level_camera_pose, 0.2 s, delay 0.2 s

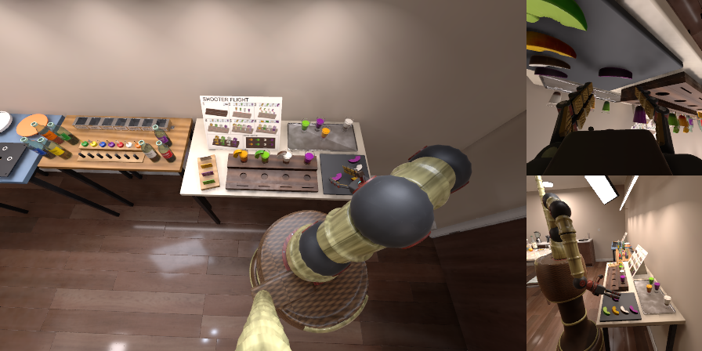R 394 968 475, -36 62 70, -83 14 -54, 86. Camera 1030, 0 90 44, 100 0 0
R599742369464562570417514446086

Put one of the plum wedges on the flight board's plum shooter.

R598744368465561570417513446086
